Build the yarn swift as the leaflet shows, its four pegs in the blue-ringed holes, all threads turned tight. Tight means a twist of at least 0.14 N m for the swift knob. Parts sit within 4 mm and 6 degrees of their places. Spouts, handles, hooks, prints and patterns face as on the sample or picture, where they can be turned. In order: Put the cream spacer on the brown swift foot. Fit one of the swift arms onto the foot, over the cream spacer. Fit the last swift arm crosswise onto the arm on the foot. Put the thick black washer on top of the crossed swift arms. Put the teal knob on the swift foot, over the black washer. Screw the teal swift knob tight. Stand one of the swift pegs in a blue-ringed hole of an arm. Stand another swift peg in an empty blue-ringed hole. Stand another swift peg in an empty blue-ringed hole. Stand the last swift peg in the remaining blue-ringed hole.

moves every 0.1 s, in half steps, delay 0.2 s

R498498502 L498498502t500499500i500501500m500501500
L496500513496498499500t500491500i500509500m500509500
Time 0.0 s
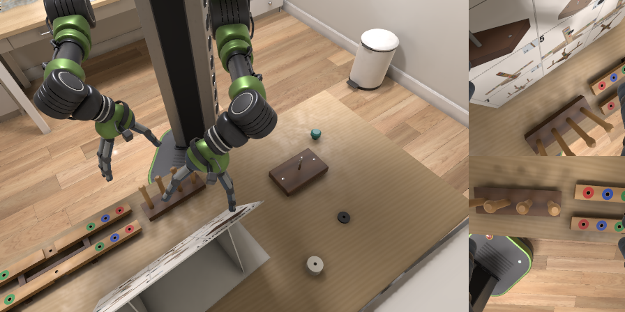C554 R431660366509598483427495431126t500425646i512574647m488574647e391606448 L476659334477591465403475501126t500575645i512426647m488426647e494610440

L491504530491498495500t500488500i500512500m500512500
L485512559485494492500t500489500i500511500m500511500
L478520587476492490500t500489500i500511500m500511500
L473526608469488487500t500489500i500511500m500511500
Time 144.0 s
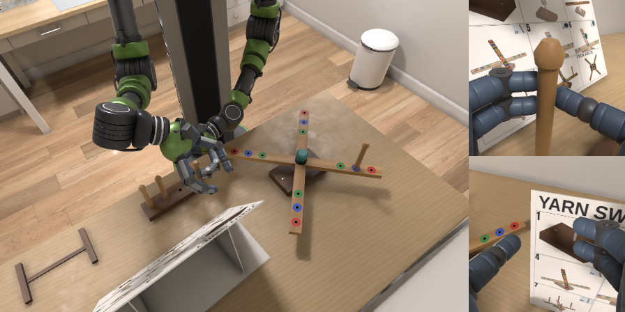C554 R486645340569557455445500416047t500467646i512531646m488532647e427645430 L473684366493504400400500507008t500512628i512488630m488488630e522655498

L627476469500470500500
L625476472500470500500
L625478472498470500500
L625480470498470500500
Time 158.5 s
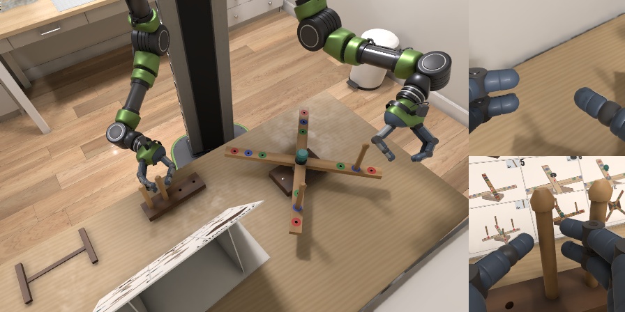C554 R440697370537503407407500463021t500481644i512519646m488519646e425654488 L599663360495557418400500505044t500531629i512470631m488470631e561639468

Ri500495500m500495500
Rt500504500m500495500
Rt500505500i500495500m500495500
Rt500505500i500495500m500495500
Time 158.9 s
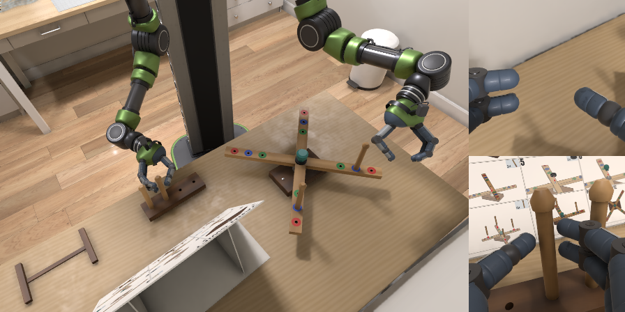C554 R440697370537504407407500463018t500482645i512517647m488517647e425654488 L599663360495557418400500505044t500531629i512470631m488470631e561639468

Rt500505500i500495500m500495500
Rt500501500i500499500m500499500
Rt500507497i500495498m500495498
Rt500513494i500490495m500490495
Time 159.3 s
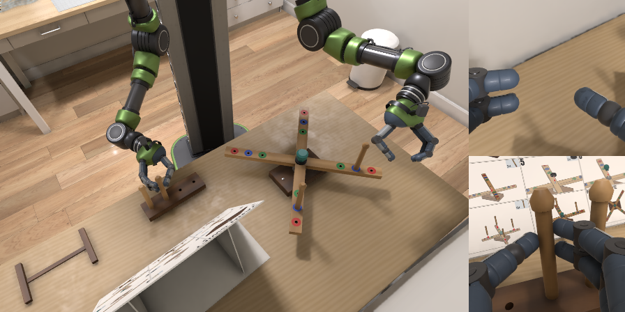C554 R440697370537504407407500463011t500485646i512513647m488513647e425654488 L599663360495557418400500505044t500531629i512470631m488470631e561639468

Rt500516492i500487494m500487494
Ri500488495
Ri500487495m500487495
Rt500514494
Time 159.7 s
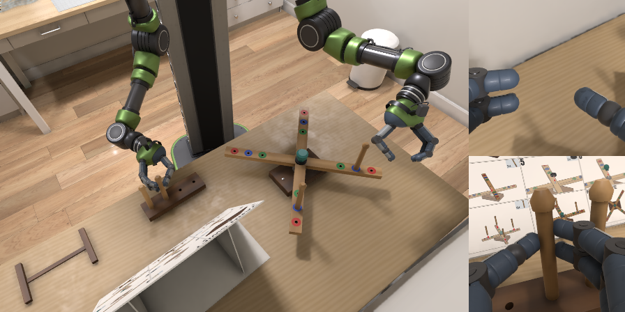C554 R440697370537504407407500463009t500487644i512513646m488513646e425654488 L599663360495557418400500505044t500531629i512470631m488470631e561639468

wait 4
R496500501
hold
hold
hold
R498484502
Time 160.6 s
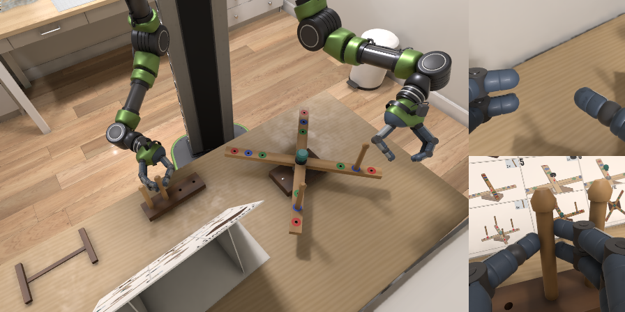C554 R439697370537504407407500463009t500487644i512513647m488512646e425654487 L599663360495557418400500505044t500531629i512470631m488470631e561639468

R498468502
R503452504500498500500
R511448506500496500500
R543458513500490498500
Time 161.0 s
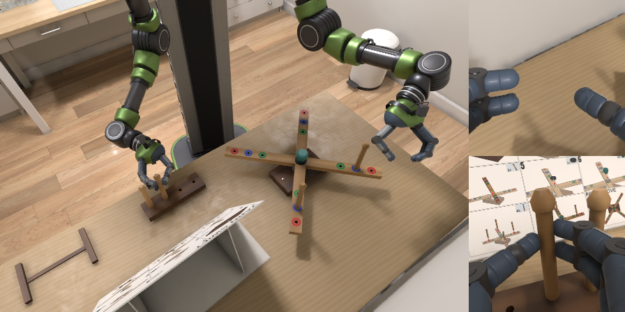C554 R440693370537504407407500463009t500487644i512513647m488513647e426653489 L599663360495557418400500505044t500531629i512470631m488470631e561639468

R577472524500482498500
R605482534498474498500
R618482540498470500500
R623482545498468500500
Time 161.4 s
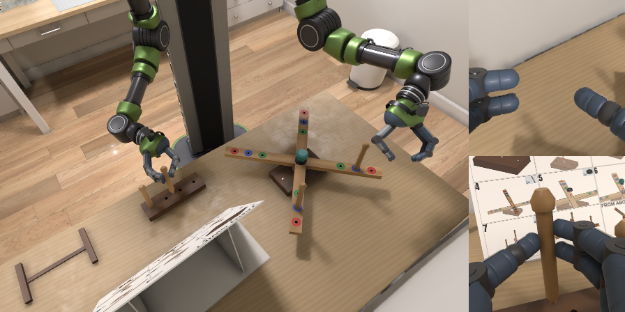C554 R450687373545504411411500455009t500487644i512513647m488513647e425652493 L599663360495557418400500505044t500531629i512470631m488470631e561639468

R624478551500468500500
R622476553500468498500
R622472555500470498500
R621472557500470500500
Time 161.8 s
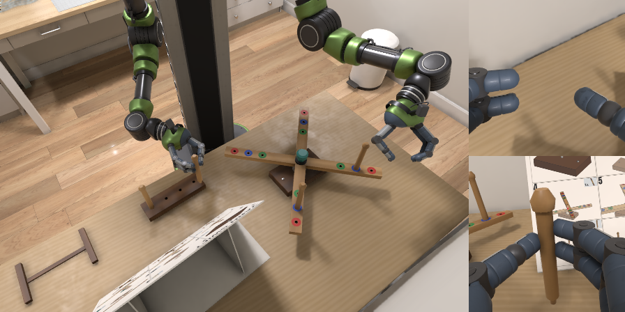C554 R472684380560503420420500440009t500487644i512513647m488513647e419652495 L599663360495557418400500505044t500531629i512470631m488470631e561639468

R619468560500472500500
R617466562498472500500
R616466564498474498500
R614466569500474498500
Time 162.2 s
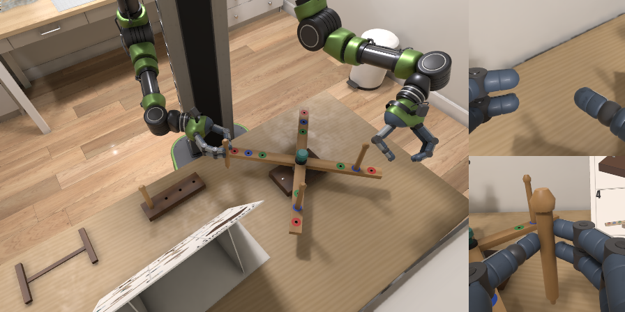C554 R493679390572503430430500428009t500487644i512513647m488513647e412652494 L599663360495557418400500505044t500531629i512470631m488470631e561639468

R613468571500476498500
R613470575500476500500
R612474577500478500500
R610480579500478500500
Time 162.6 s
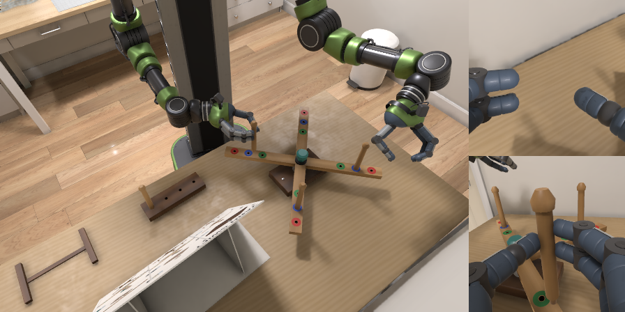C554 R512674401581503441441500419009t500487644i512513647m488513647e408653489 L599663360495557418400500505044t500531629i512470631m488470631e561639468

R607488584500478500500
R605498586500478500500
R602506589500476500500
R595518588500476500500
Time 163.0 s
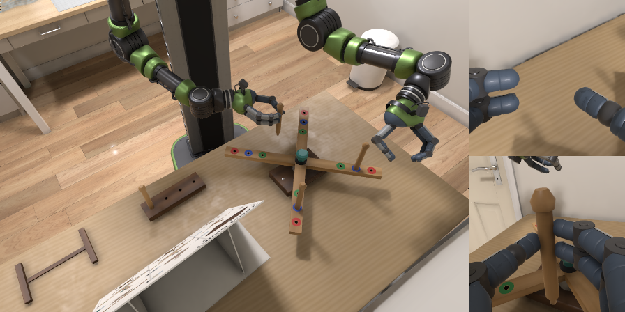C554 R531672415587503451451500413009t500487644i512512647m488513647e408654481 L599663360495557418400500505044t500531629i512470631m488470631e561639468

R584528584500478502500
R566530570500482502500
R545522551500486500500
R523512531500492500500
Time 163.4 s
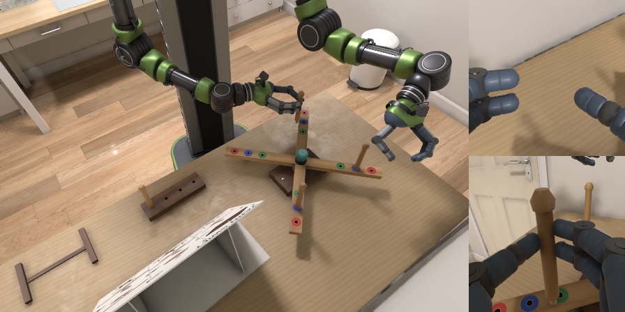C554 R547675429592503462462500408009t500487644i512512647m488513647e414655474 L599663360495557418400500505044t500531629i512470631m488470631e561639468

R508506515
hold
hold
Rt500513495i500486494m500486494
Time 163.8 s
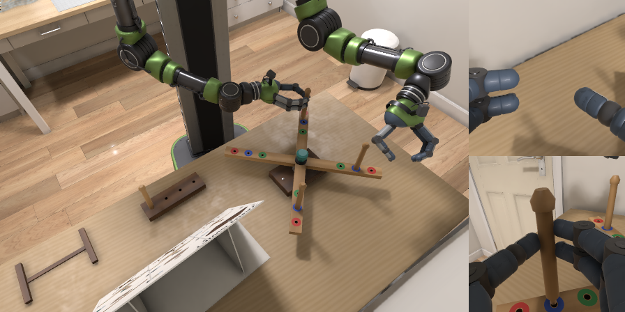C554 R550677433594503465465500406009t500487644i512513647m488513647e417655473 L599663360495557418400500505044t500531629i512470631m488470631e561639468

hold
R498500500
R500504498
R502510498500500502500
R504512497
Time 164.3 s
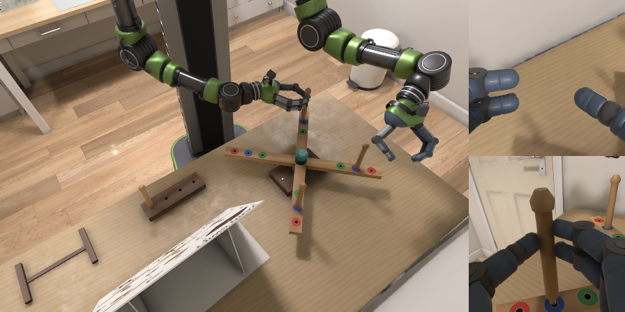C554 R550677432594504465465500406009t500486645i512512646m488512646e417655473 L599663360495557418400500505044t500531629i512470631m488470631e561639468

R504510499
R504510499
R502512500
R498514500
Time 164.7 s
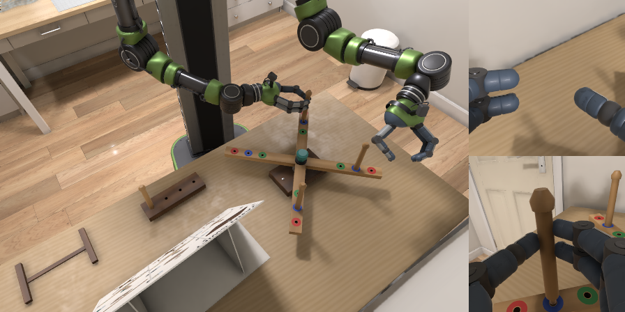C554 R551679432594504465465500406009t500486645i512512646m488512646e418655472 L599663360495557418400500505044t500531629i512470631m488470631e561639468

R496512503
hold
hold
hold
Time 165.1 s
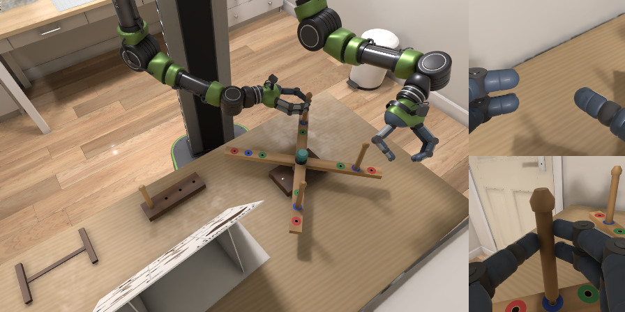C554 R552682432594504465465500406009t500486645i512512646m488512646e419655472 L599663360495557418400500505044t500531629i512470631m488470631e561639468

R498500500
R498504500
R498508500
R498512500
R498514500
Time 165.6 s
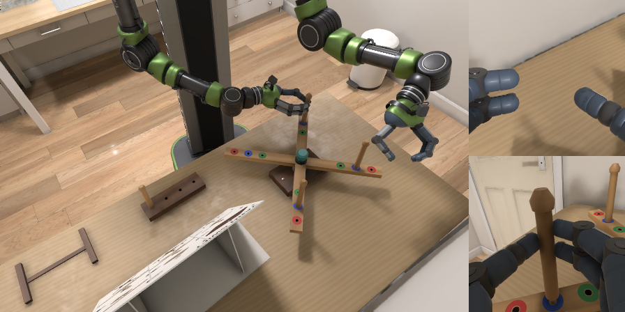C554 R552683432594504465465500406009t500486645i512512646m488512646e419655472 L599663360495557418400500505044t500531629i512470631m488470631e561639468

R498514500
R498514500
R498514500
R496514503
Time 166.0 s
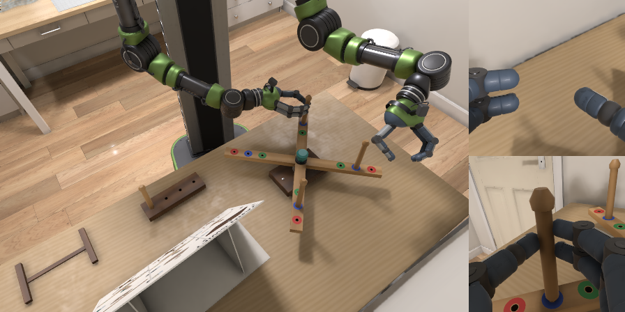C554 R552684432594504465465500406009t500486645i512512646m488512646e420655472 L599663360495557418400500505044t500531629i512470631m488470631e561639468

hold
hold
hold
hold
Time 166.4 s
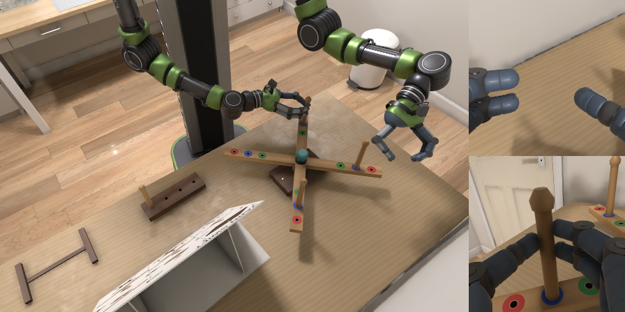C554 R552686432594504465465500406009t500486645i512512646m488512646e420655471 L599663360495557418400500505044t500531629i512470631m488470631e561639468

hold
R498496500
R498490502502502498500t500510496i500490496m500490496
R498490502t500504499i500497499m500496499
Rt500499500i500501500m500501500
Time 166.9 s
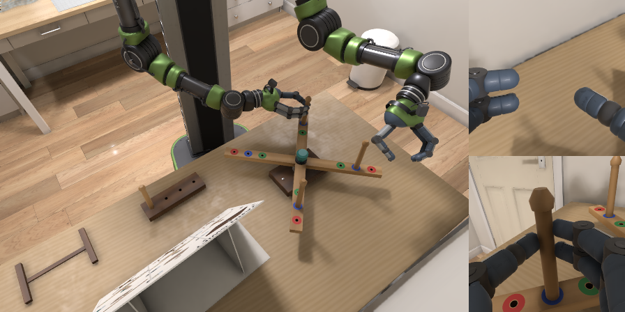C554 R552685432594504465465500406009t500486645i512512646m488512646e420655472 L599663360495557418400500505044t500531629i512470631m488470631e561639468

Rt500498500i500502500m500502500
Rt500497500i500503500m500503500
Rt500496500i500504500m500504500
Rt500491500i500510500m500509500
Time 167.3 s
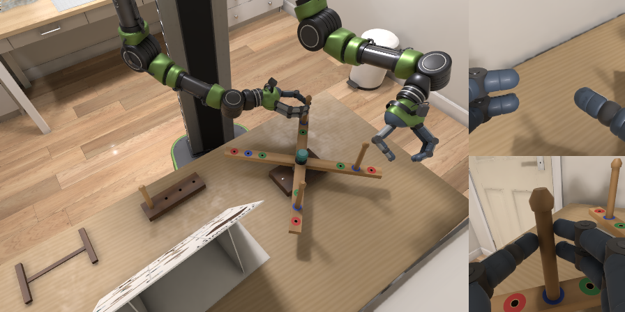C554 R552684432593503465464501407014t500484645i512515647m488515647e420655472 L599663360495557418400500505044t500531629i512470631m488470631e561639468

hold
hold
Rm500503500
hold
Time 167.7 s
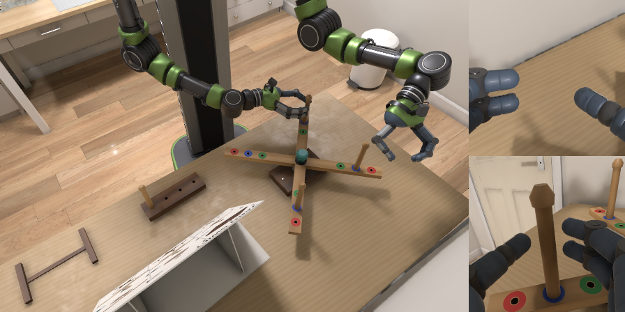C554 R552684432593503465464501407031t500475645i512524647m488523647e420655472 L599663360495557418400500505044t500531629i512470631m488470631e561639468

hold
R479496507
R460494513i500499500m500499500
R432490507
R416488493498502498500
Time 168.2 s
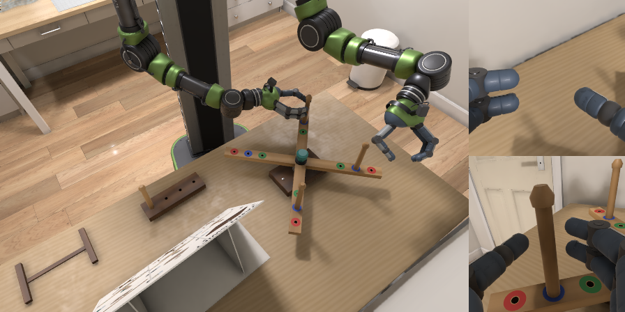C554 R549684433593503465464501407032t500475645i512524647m488524647e417655473 L599663360495557418400500505044t500531629i512470631m488470631e561639468

R403488463497506496500t500501500
R399490437497510494500
R398496419497516494500
R398500411497522494500
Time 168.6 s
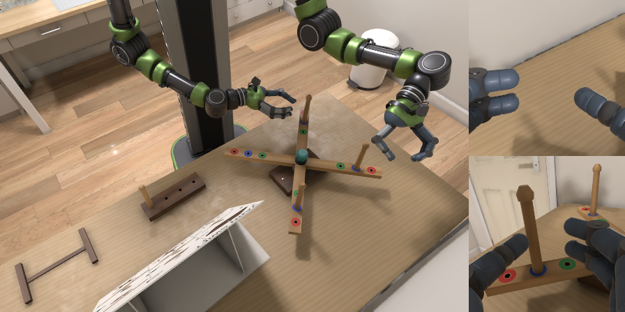C554 R534682428593502462462500407031t500475645i512524647m488524647e408654479 L599663360495557418400500506044t500531629i512470631m488470631e561639468

R398508409497528494500
R398514409497532494500
R398518411497536496500
R397522413500538498500
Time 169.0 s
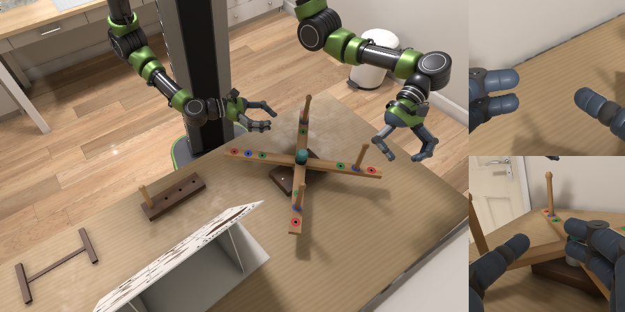C554 R517683413587499450450500413031t500476645i512524647m488524647e407653487 L599663360495557418400500505044t500531629i512470631m488470631e561639468

R395524416500538500500
R392524420500536500500
R387522425500536500500
R385520429500534500500
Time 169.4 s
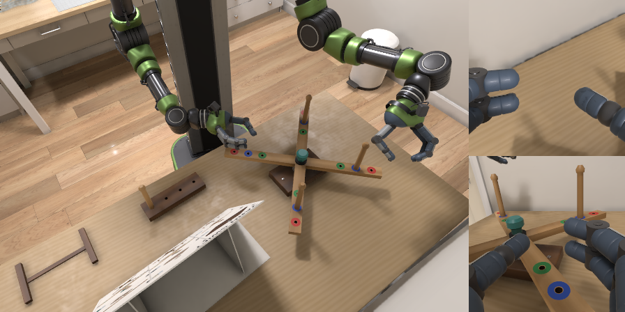C554 R499687399575498433433500425031t500476645i512524647m488524647e409652492 L599663360495557418400500505044t500531629i512470631m488470631e561639468

R382520432502532502500
R378518437502530502500
R375516441502528502500
R374514446502528502500
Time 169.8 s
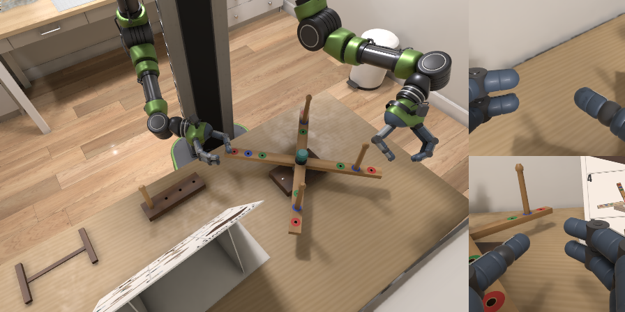C554 R479690387562499421421500438031t500476645i512524647m488524647e415652496 L599663360495557418400500505044t500531629i512470631m488470631e561639468

R372512450502528502500
R369512454502526502500
R368510459502526502500
R367510465504526501500
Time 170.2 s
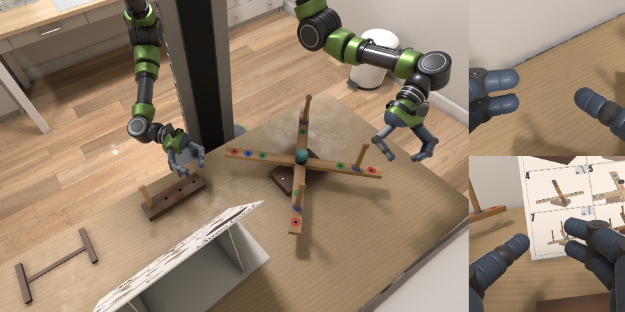C554 R458693378549501413413500451031t500476645i512524647m488524647e423652495 L599663360495557418400500505044t500531629i512470631m488470631e561639468

R370508473504524501500
R375506482502522502500
R397504488502518502500
R424502494502514502500
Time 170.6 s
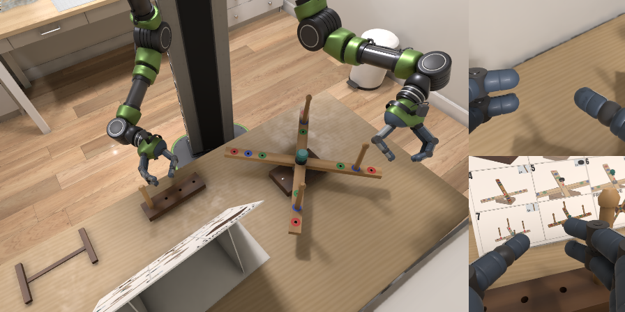C554 R436694373537502407407500463031t500476645i512524647m488524647e428653490 L599663360495557418400500505044t500531629i512470631m488470631e561639468

R455502497
R478500500500506500500
hold
hold
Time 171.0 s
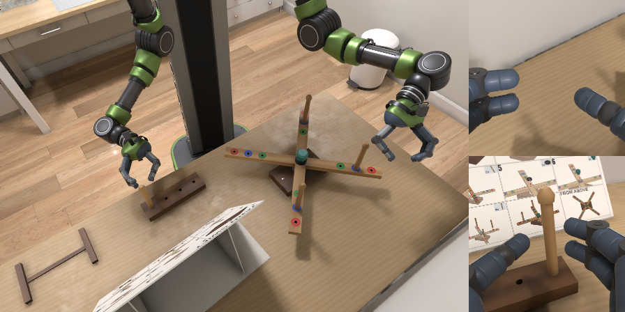C554 R426695373531504405405500469031t500476645i512524647m488524647e429653487 L599663360495557418400500505044t500531629i512470631m488470631e561639468

hold
R506502487
R512504472
R514506459
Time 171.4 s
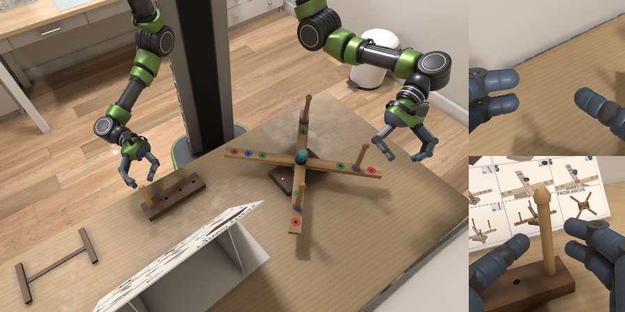C554 R426695373530503405405500470031t500476645i512524647m488524647e429653487 L599663360495557418400500505044t500531629i512470631m488470631e561639468

R515508457t500502500i500497500m500497500
R512508462t500504499i500497499m500496499
R511506468t500502500i500498500m500498500
R507502481t500504499i500496499m500496499
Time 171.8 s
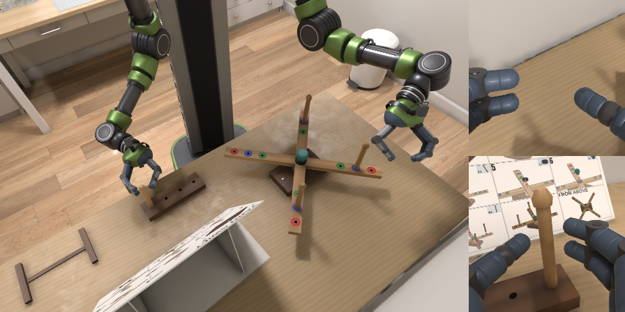C554 R428696365530503405405500470027t500478645i512522646m488521647e425654483 L599663360495557418400500505044t500531629i512470631m488470631e561639468

R503500491t500499500i500501500m500500501
Rt500499501i500500501m500501500
Rt500502501i500497501m500497500
Rm500495500
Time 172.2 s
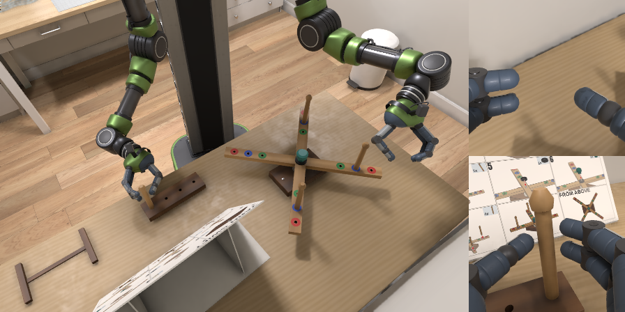C554 R429697363530503405405500470025t500479645i512521646m488520647e424655481 L599663360495557418400500505044t500531629i512470631m488470631e561639468

Rt500505500i500494500m500495500
Rt500505500i500494500m500495500
Rt500505500i500494500m500495500
Rt500505500i500494500m500495500
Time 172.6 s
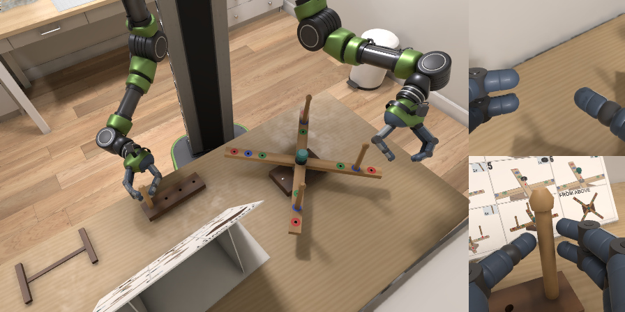C554 R429697363530503405405500470015t500483645i512515647m488515647e424655481 L599663360495557418400500505044t500531629i512470631m488470631e561639468

Rt500501499i500498499m500499499
Rt500507497i500494497m500495498
Rt500513494i500490495m500491496
Rt500516493i500488495m500488495
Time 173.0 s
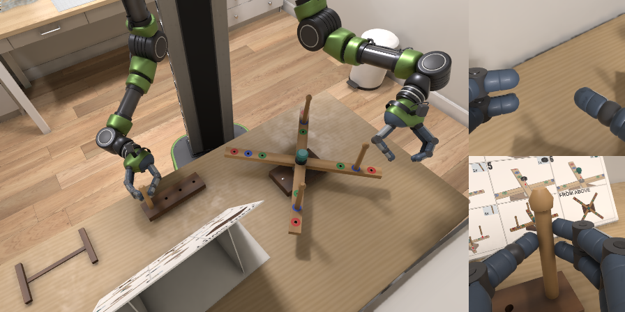C554 R429697363530503405405500470011t500485645i512512647m488513647e424655481 L599663360495557418400500505044t500531629i512470631m488470631e561639468

Ri500488495
Rm500488495
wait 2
R498484500
R498468502
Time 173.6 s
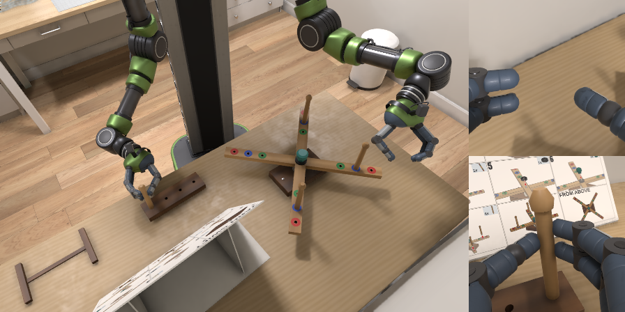C554 R429697363530503405405500470009t500486645i512512647m488512646e424655481 L599663360495557418400500505044t500531629i512470631m488470631e561639468

R502452502
R513450506500498500500
R546460511502494502500
R580474519502490502500
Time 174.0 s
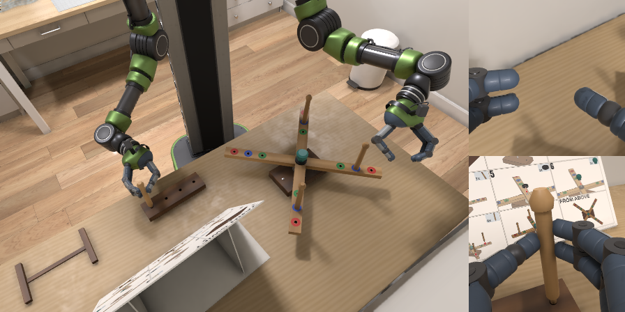C554 R430691363531504405405500469009t500486645i512512647m488512646e425654484 L599663360495557418400500505044t500531629i512470631m488470631e561639468

R612484528504486501500
R623484537504486501500
R629480544504484501500
R627476548502484502500
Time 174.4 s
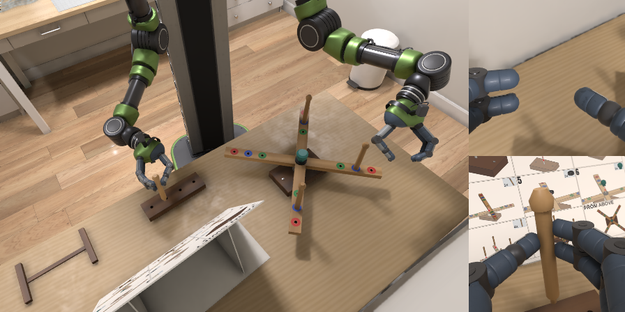C554 R446687366537506407407500463009t500486645i512512647m488512646e424653491 L599663360495557418400500505044t500531629i512470631m488470631e561639468

R626472552502482500500
R625470557502482500500
R619466562500482500500
R616466568500482500500
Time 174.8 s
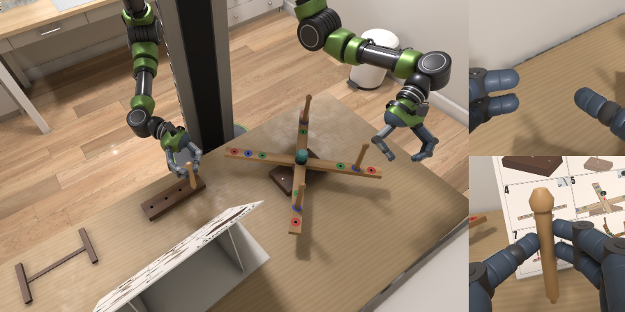C554 R468683374545508411411500455009t500486645i512512647m488512646e417651497 L599663360495557418400500505044t500531629i512470631m488470631e561639468

R611468575498480498500
R607472584498478498500
R598484590495474497500
R585492589495474495500
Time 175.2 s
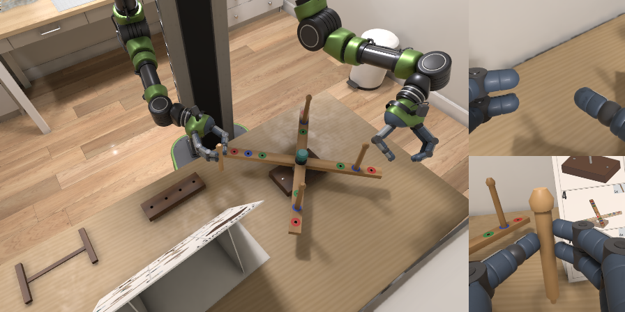C554 R486678384552508415415500447009t500486645i512512647m488512646e410650499 L599663360495557418400500505044t500531629i512470631m488470631e561639468

R565502577495476495500
R544504560495482497500
R524504535496488499500
R509500517498494498500
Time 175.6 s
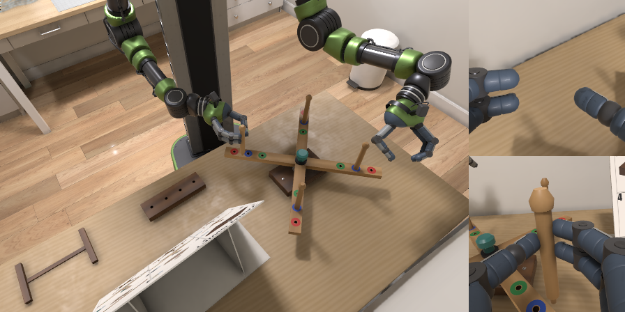C554 R501677399564504424424500435009t500486645i512512647m488512646e401650496 L599663360495557418400500505044t500531629i512470631m488470631e561639468

hold
hold
hold
R500504502502500500500
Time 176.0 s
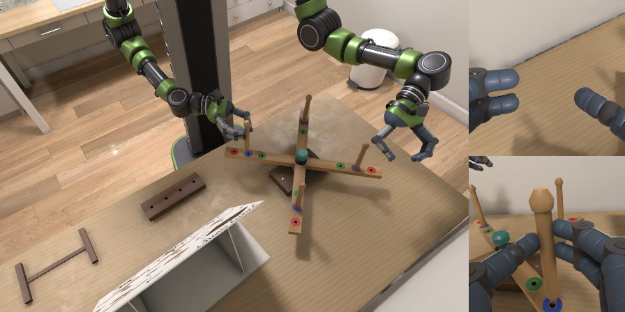C554 R503677401566503425425500434009t500486645i512512647m488512646e401650496 L599663360495557418400500505044t500531629i512470631m488470631e561639468

R502510502
R504512499
R504512497502500500500
R504512497
R504510497
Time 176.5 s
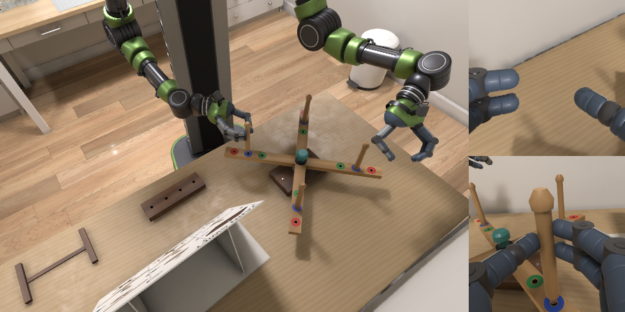C554 R503679401566504425425501434009t500486645i512512647m488512646e401650495 L599663360495557418400500505044t500531629i512470631m488470631e561639468

R500512500
R498514500
R496512503
hold
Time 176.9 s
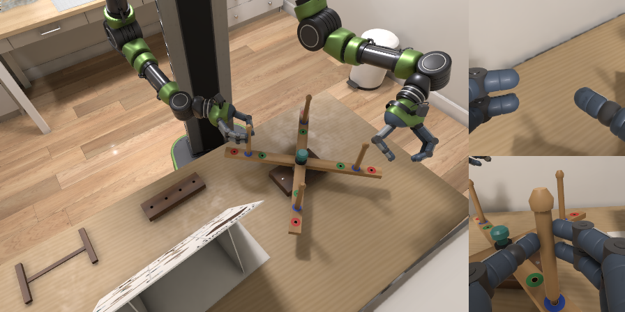C554 R504681400566504425425501434009t500486645i512512647m488512646e402651494 L599663360495557418400500505044t500531629i512470631m488470631e561639468

hold
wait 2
R498504502
R498508502
R498512500
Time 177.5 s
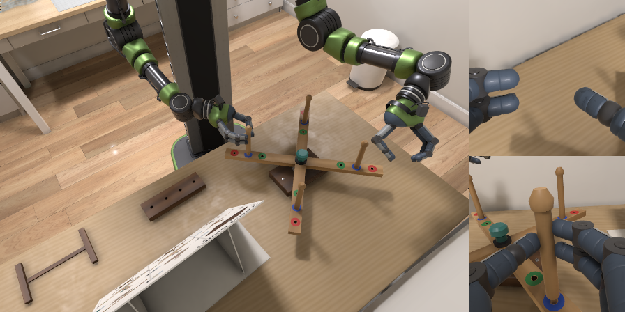C554 R504682400566504425425501434009t500486645i512512647m488512646e402651494 L599663360495557418400500505044t500531629i512470631m488470631e561639468

R498514500
R498514500
R498516502
R498514502
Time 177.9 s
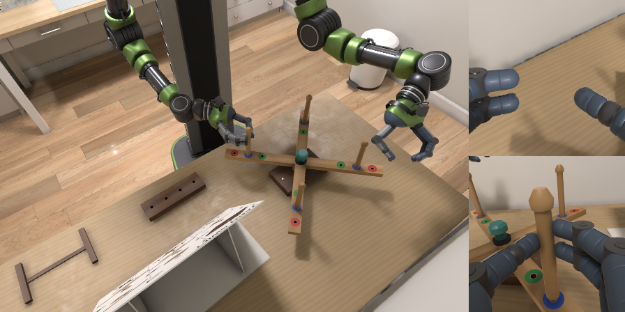C554 R504684400566504425425501434009t500486645i512512647m488512646e403651493 L599663360495557418400500505044t500531629i512470631m488470631e561639468

R498512502
R498508500
hold
hold
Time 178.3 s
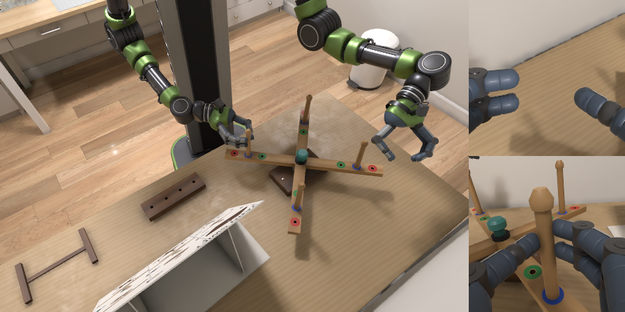C554 R504686400566504425425501434009t500486645i512512647m488512646e403651493 L599663360495557418400500505044t500531629i512470631m488470631e561639468

hold
R498500502
hold
hold
hold
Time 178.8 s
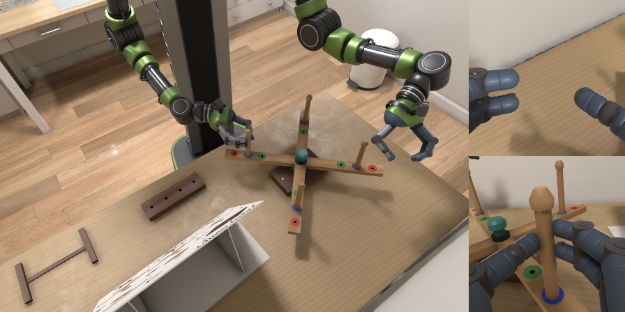C554 R504686400566504425425501434009t500486645i512512647m488512646e403651493 L599663360495557418400500505044t500531629i512470631m488470631e561639468

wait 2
R500494498500498502500
R497490496500496502500t500510496i500490496m500490496
R497490496t500504499i500497499m500497499
Rt500499500i500501500m500501500
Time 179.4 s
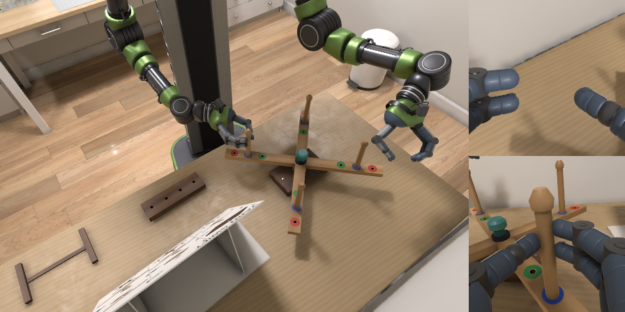C554 R504685400567505426426501433009t500486645i512512647m488512646e403651493 L599663360495557418400500505044t500531629i512470631m488470631e561639468

Rt500498500i500502500m500502500
Rt500497500i500503500m500503500
R498498502t500496500i500504500m500504500
Rt500491500i500510500m500509500
